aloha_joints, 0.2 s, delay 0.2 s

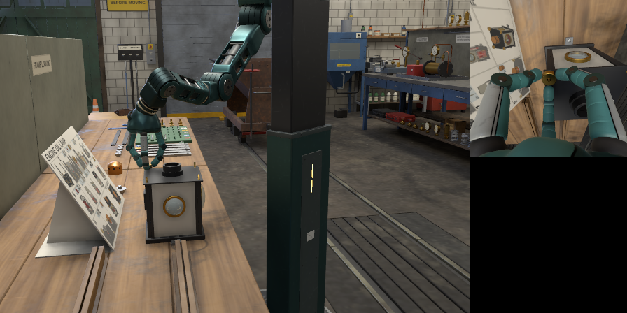R joints -103 45 59 -40 -97 -105, 25 538 186, -1 -1 -100, -94 -34 1, 25, tips 0 -20 151, 18 11 151, -18 11 151. Torso joints 786. Base. Camera -1067 1308 517, 67 -70 -23, -72 -69 -1
[-1.798, 0.791, 1.036, -0.690, -1.697, -1.830, 0.17, 0.000, -0.020, 0.151, 0.018, 0.011, 0.151, -0.018, 0.011, 0.151, 0.786, 0.000, 0.000, 0.000]

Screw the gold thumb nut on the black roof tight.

[-1.736, 0.622, 1.366, -0.336, -1.384, -2.646, 0.19, 0.000, -0.022, 0.152, 0.019, 0.012, 0.152, -0.020, 0.012, 0.152, 0.786, 0.000, 0.000, 0.000]
